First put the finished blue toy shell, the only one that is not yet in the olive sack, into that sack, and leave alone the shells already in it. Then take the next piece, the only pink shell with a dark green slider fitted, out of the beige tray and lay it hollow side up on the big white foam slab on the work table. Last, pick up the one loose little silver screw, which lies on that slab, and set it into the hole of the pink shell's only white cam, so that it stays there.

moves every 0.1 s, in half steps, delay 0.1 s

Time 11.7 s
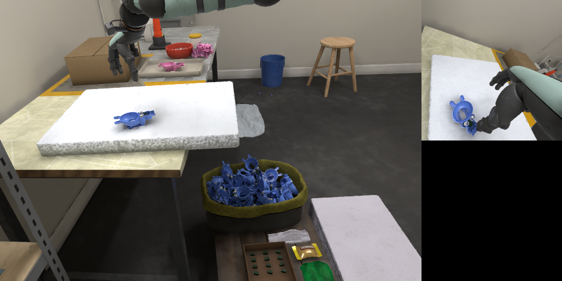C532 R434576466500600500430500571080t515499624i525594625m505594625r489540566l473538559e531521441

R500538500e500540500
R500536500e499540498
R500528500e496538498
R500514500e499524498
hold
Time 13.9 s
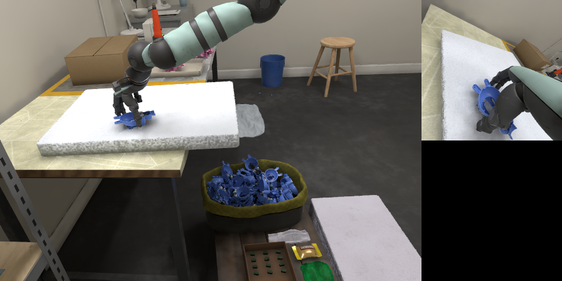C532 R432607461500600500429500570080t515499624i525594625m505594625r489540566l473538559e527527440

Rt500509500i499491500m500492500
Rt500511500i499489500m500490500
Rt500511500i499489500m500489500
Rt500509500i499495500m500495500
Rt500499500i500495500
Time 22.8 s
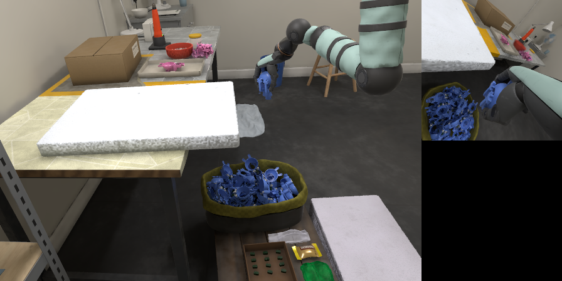C532 R544614517500600500436500577035t515522624i523572625m505573625r488543556l472540551e597574427

R500538500e500540500
R499540498e500540500
R500542500e500540500
R500540500e498540501
R500538500e498540501
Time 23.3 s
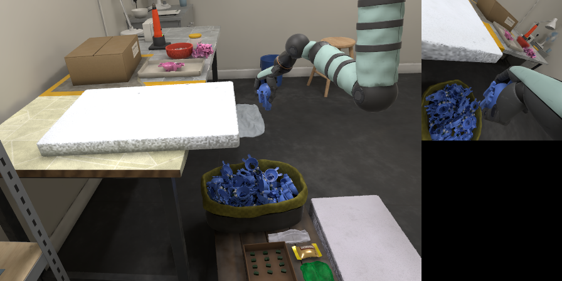C532 R544625517500600500436500577035t515522624i523572625m505573625r488543556l472540551e597585427

R500538500e500540500
R500540500e500540500
R500540500e500540500
R500540500e500540500
R500540500e500540500
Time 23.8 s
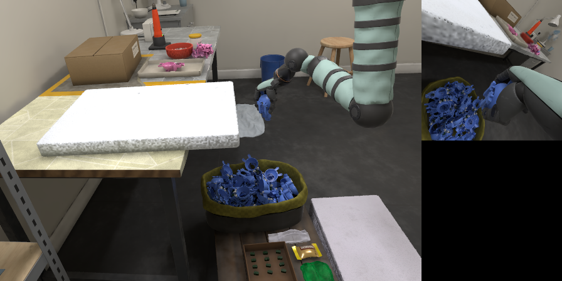C532 R544636517500600500436500577035t515522624i523572625m505573625r488543556l472540551e597596427

R500540500e500540500
R500538500e498540501
R500534500e498540504
R500526500e496540508
R498516501e496526505
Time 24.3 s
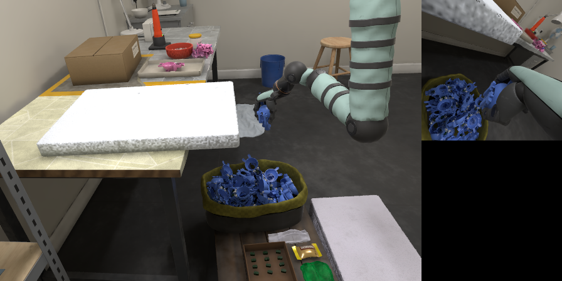C532 R544646517500600500436500577035t515522624i523572625m505573625r488543556l472540551e596608428

hold
hold
hold
hold
R500506500
R500510500
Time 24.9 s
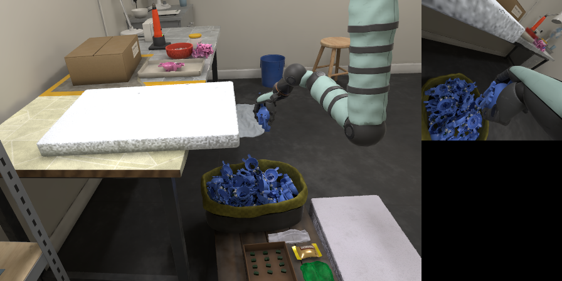C532 R544647517500600500436500577035t515522624i523572625m505573625r488543556l472540551e596609428

R497514500502502499500
R497518500503502498500
R499524498502502496500
R498528501502502496500
R495534503504502495500
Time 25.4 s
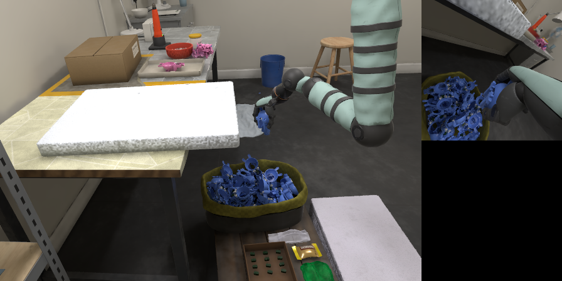C532 R544652517502600501437501578035t515522624i523572625m505573625r488543556l472540551e601608426

R496540501505504494500
R494552499507506493500
R493566500506506491500
R490582503507506490500
R488596504511508487500
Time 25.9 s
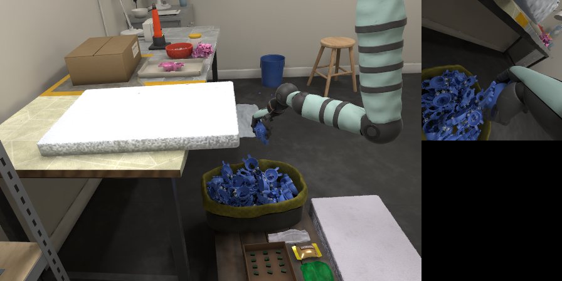C532 R542667517509599505440501580035t515522624i523572625m505573625r488543556l472540551e607608431

R487602502511510485500
R487604502511510485500
R485600503511508487500
R487594502509508489500
R490588500507506490500
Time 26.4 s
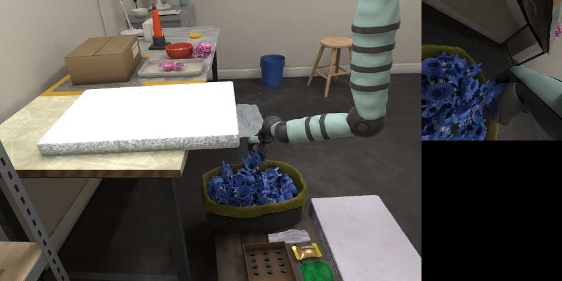C532 R539695518523596514447500585035t515522624i523572625m505573625r488543556l472540551e598611445

R491582501506506491500
R496578501503504493500
R497572500
R502562499
R502550499500500500500
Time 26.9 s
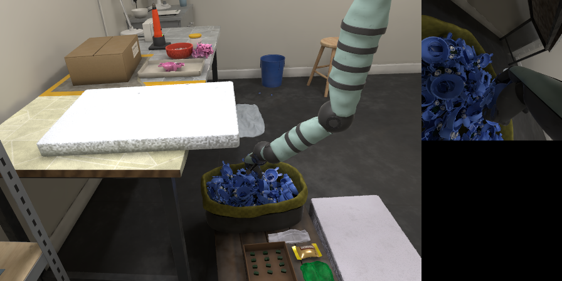C532 R537717519529594517450500587035t515522624i523572625m505572625r488543556l472540551e581610454

R502538499
R510534497m500495500l500501500
R515528497
R502512499t501509499i500497499m500497500
R497504500
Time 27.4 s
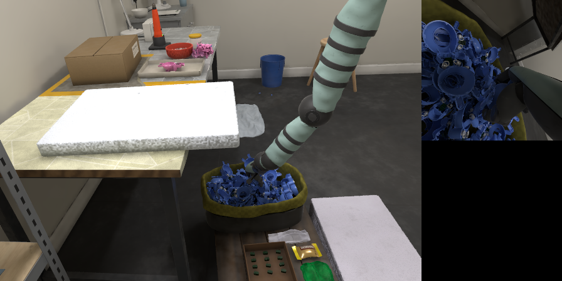C532 R537725519529594517450500587035t514521624i523571625m505572626r488543556l472540551e571608459

R502502499
hold
hold
Rt500507499m500497499
Rt500502500i500499500m500499500
Rt500499500i500501500m500501500
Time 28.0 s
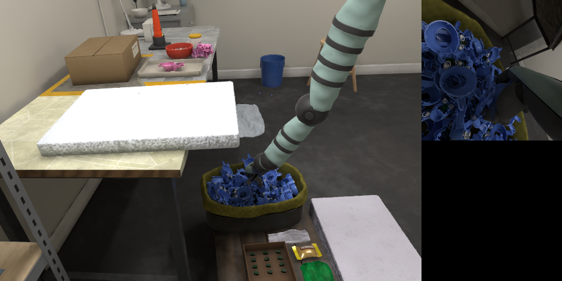C532 R537725519529594517450500587036t515521624i523572625m505572625r488543556l472541551e570608459

hold
Rt500499500i500501500m500501500
Rt500499500i500501500m500501500
Rt500497500i500503500m500503500
Rt500494500i501507500m500509500r500499503l500499502
Rt500491500i501510500m500511499r500498506l501498505
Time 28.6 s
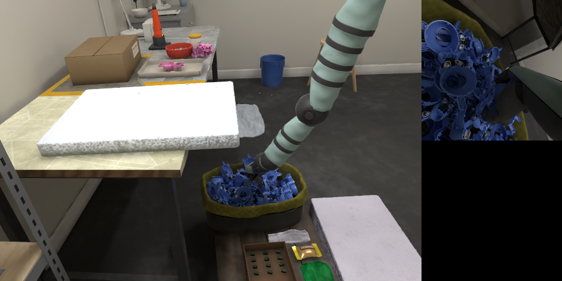C532 R537725519529594517450500587042t515518624i523575625m505575626r488543556l472541551e570608459

Rt500489500i501512500m500511499r500497507l501497506
Rt500488500i501512500m500510499r500498506l500498505
Rt500488500i501511500m500510500r500499504l500499504
Rt501493500
hold
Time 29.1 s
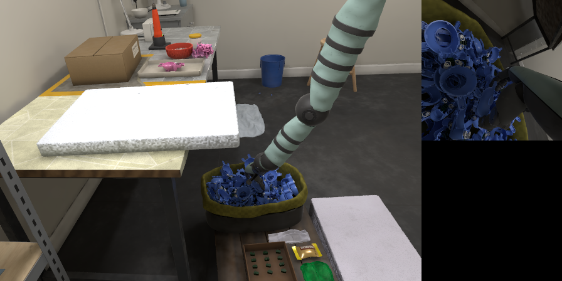C532 R537725519529594517450500587076t514501624i525592625m505592625r489540565l473537559e570608459

Rm500501500r500500501
hold
hold
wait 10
R501496502
R501490502
